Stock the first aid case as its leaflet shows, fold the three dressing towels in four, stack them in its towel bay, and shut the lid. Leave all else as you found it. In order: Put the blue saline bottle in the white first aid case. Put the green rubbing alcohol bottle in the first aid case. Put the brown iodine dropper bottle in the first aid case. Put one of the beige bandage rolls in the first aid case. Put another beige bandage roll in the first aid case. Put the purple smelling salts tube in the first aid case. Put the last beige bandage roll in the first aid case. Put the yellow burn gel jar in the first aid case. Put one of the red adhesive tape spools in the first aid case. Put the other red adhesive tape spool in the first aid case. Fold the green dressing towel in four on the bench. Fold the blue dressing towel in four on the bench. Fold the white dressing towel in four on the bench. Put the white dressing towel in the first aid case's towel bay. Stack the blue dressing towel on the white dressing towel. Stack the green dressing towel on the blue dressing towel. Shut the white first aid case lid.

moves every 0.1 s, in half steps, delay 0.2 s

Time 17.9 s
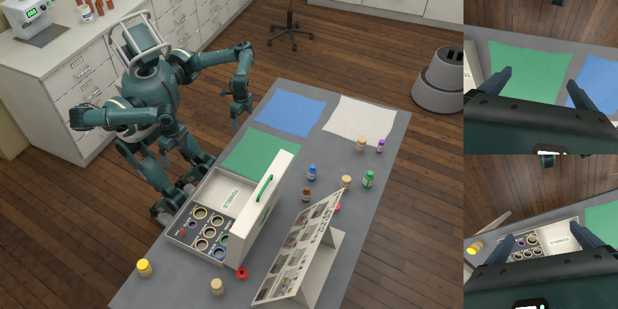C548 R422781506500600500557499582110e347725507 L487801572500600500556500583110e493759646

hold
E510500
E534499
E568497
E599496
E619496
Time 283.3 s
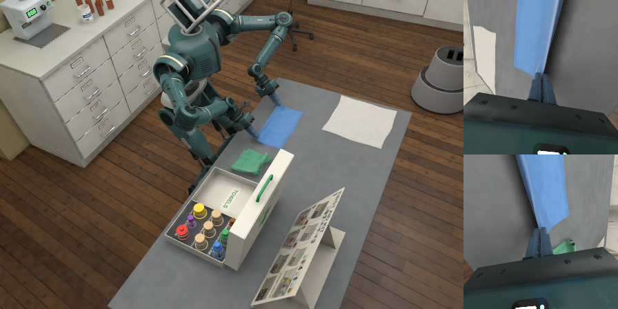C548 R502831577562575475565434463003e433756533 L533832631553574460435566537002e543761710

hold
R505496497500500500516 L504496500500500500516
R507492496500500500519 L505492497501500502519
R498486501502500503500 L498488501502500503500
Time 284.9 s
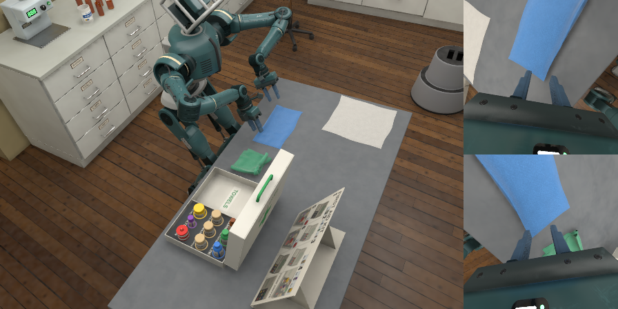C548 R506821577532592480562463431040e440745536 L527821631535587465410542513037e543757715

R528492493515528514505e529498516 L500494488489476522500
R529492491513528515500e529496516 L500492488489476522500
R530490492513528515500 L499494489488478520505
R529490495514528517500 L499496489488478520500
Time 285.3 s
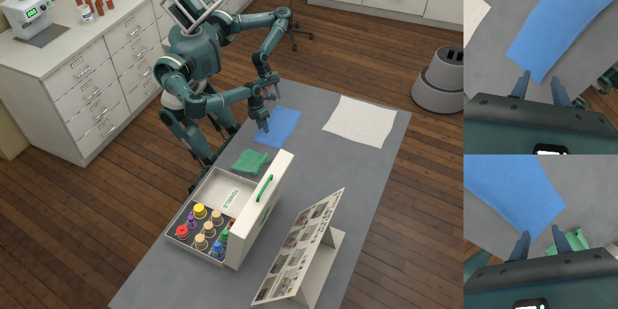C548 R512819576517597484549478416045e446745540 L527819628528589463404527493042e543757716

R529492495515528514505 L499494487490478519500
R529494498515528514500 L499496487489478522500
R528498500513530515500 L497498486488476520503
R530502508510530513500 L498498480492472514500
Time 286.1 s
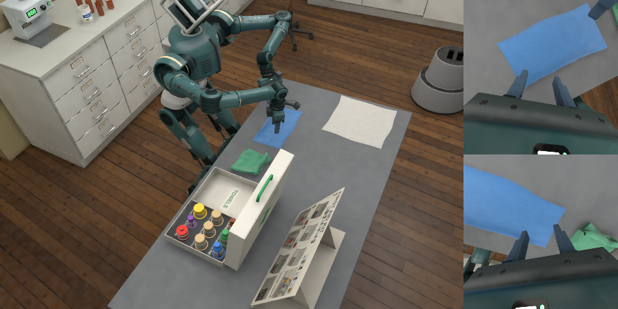C548 R525817576493600500510500401050e459748548 L526818621519589460410500457050e543762713

R532522532501534506500 L490518462500466500500
R532522532501536506500 L488520463500464500500
R531522531501534506500 L488520463500464500500e487514432
R530522529500534504500 L488518463501466502500e483512434
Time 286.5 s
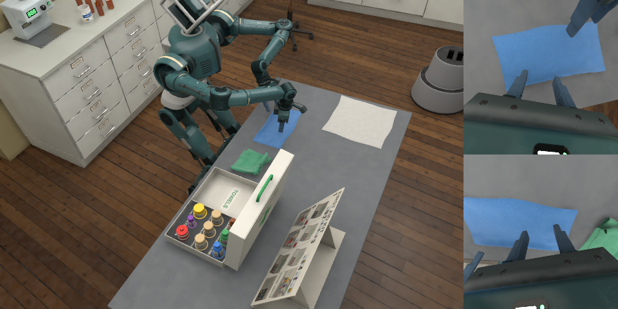C548 R532821583488599503484501401050e468752556 L524822613529589466424500435050e543765698

R529522527500532504500 L488518466501468502500e483514441
R524516523500524504500 L490514474500476500500
R517512518500518504500 L494510481500482500500
R508506509501510502500 L497504490500490500500
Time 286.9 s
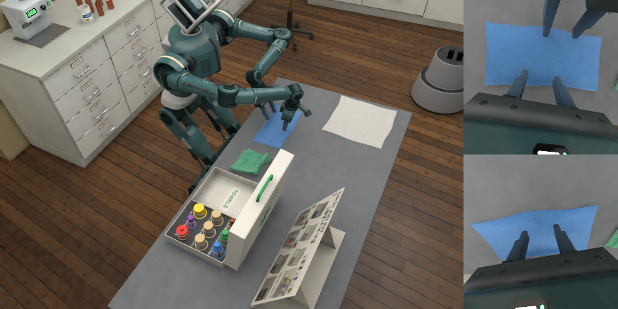C548 R539827590485599507457500410050e476758567 L521827604537590476446500416050e538769681

L498502497
R500500500
hold
hold
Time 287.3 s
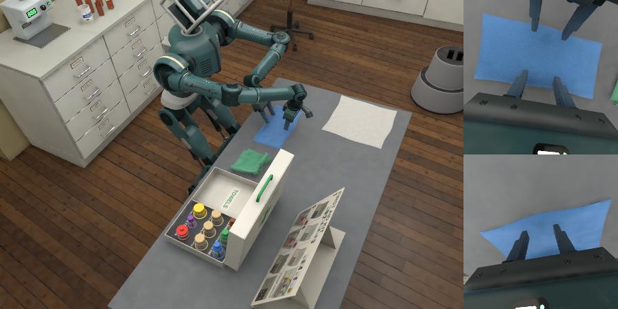C548 R541828592485598509451500413050e477759569 L520828602538590479451500413050e537770679

R500504500 L500506500
R500510500 L500510500
R498516501 L499516498
R497520502 L498520497
R498522501 L496524497
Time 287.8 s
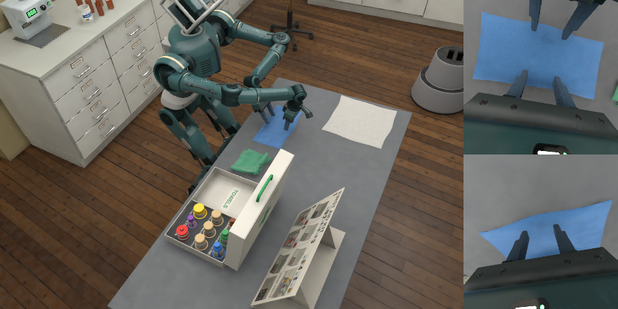C548 R541829592485598509451500413050e477760569 L520829602538590479451500413050e537771679

R498520501 L497522499
R499516503 L499518498
R498512501 L499512498
R498510501 L500508500
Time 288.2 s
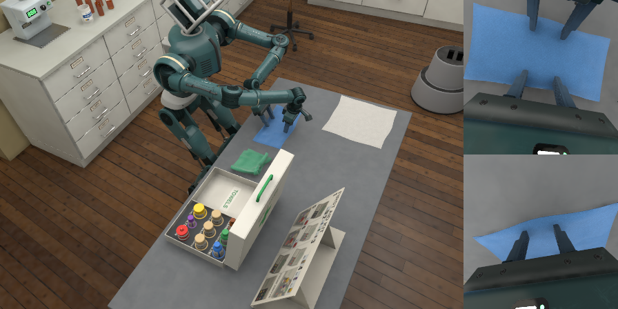C548 R540833592485598509451500413050e477762569 L520834602538590478451500413050e536773678

hold
hold
R498508501500500500494 L498508501501500502494
R498508501500500500490 L498508501501500502490
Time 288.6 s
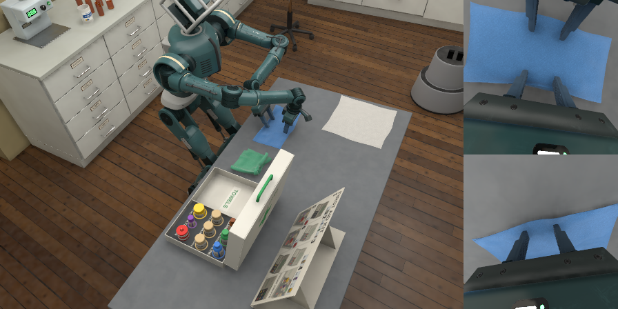C548 R540834592485599508451500413050e477762569 L520834602539590478451500413050e536774678

L500508500503500501490
R500506500503500501497 L500508500503500501497
hold
hold
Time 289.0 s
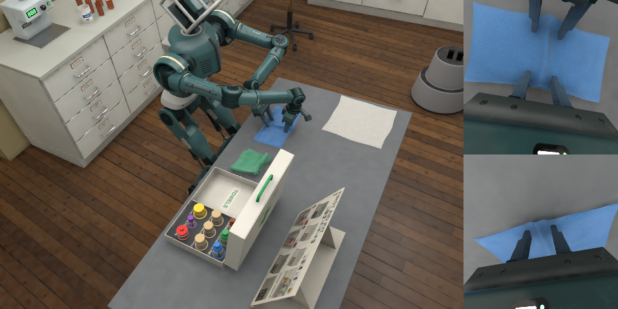C548 R540834592485599508451500413037e477762569 L520834602539590478451500413038e536774678

R500508500500500500495 L501508502500500500494
hold
hold
hold
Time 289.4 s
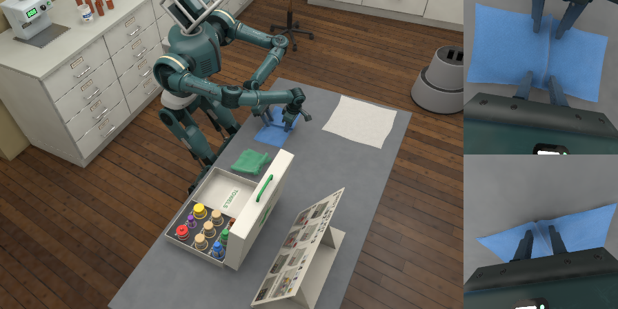C548 R540834592485599508451500413032e477762569 L520834602539589478451500413032e536774678

R500508500501500502494 L501508502501500502494
hold
R500508500500500500497 L500508500501500502497
L500508500501500502490
R500506500502500499496 L500508500501500502496
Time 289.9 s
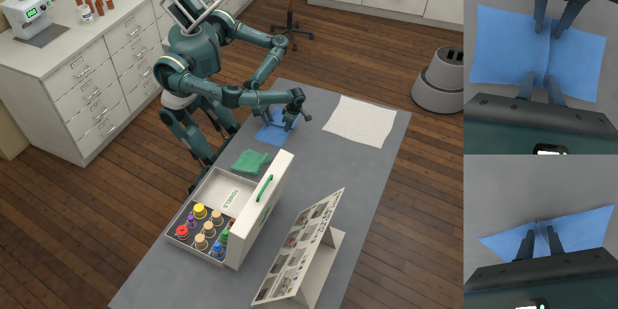C548 R540834592485598508451499413027e478762570 L520834602539589478451500413026e536774678

hold
hold
R500508500501500502494 L499508503501502502494
hold
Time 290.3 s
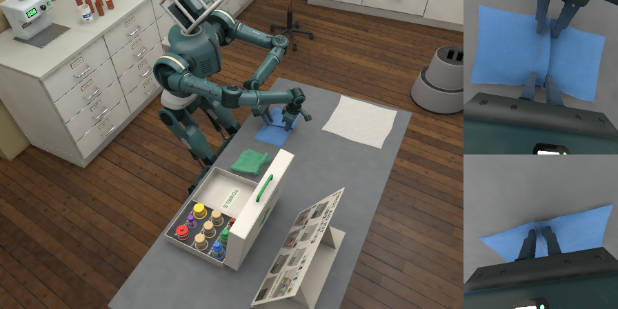C548 R540834592485599508451500413020e477762569 L520834602539590478451500413020e536774678

hold
L500508500
R500508500500500500494 L500508500501500502494
hold
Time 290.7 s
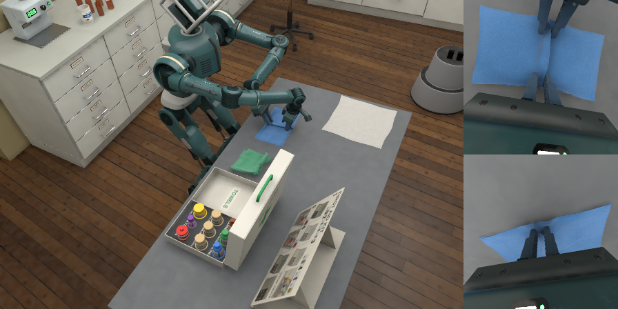C548 R540834592485598508451500413015e477762569 L520834602539590478451500413014e536774678

hold
hold
L500508500501500502495
hold
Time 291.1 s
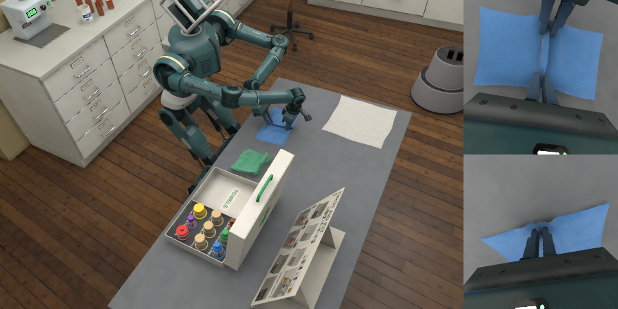C548 R540834592485599508451500413009e477762569 L520834602539590478451500413008e536774678

hold
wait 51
R500498500 L498498501
R500486500 L499486503
R500470500 L501470502
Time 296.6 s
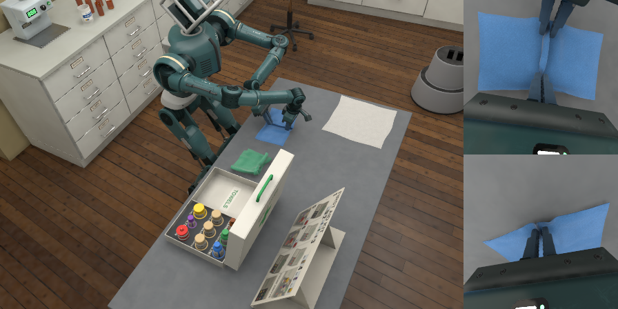C548 R540834592485599508451500413009e477762569 L520834602538590478451500413003e536774678

R501458502 L499458503
R503452501 L499454503
R501452502500500500495 L501452502502500499500
R503448505503500498500 L505448504503500498500
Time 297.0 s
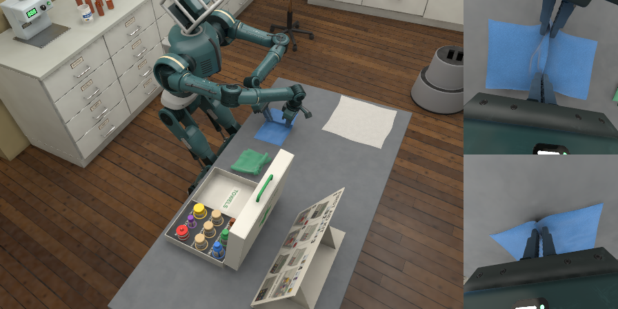C548 R540827593485599508451500413007e477757568 L520827602538590478451500413003e537770679

R504446507505500497500 L504446507505500497500
R506444510507500496500 L506444510507500496500
R509442516509500495500 L508442514509500495500e503454496
R511442515510500494500e495472498 L509442516510500494500e501454497
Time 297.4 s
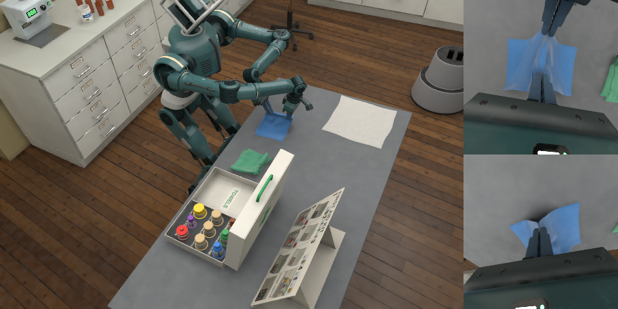C548 R541816593486599510451502413002e476753567 L521817603539590480451502413003e538765678

R512442516512500493500 L511442519512500493500e499460498
R514452524516500491500 L512454525516500491500e497448499
R519468533519500489500 L519470533521500488500e496444500
R523484537523500487500 L523484537524500486500e493446499
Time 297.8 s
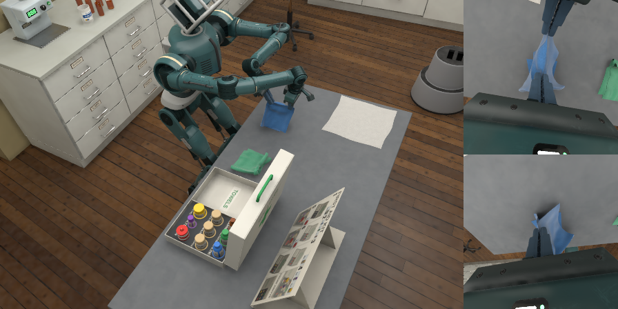C548 R543802598491598519452513413002e475747567 L523803607544589488451512414003e538752678

R524496539524500486500 L523496540524500486500e492452498
R520502532521502488500 L517502534521500488500e492464498
R514502524516502491500 L514502524514500492500e492472498
R507502512509500495500 L508502514509500495500e496488497
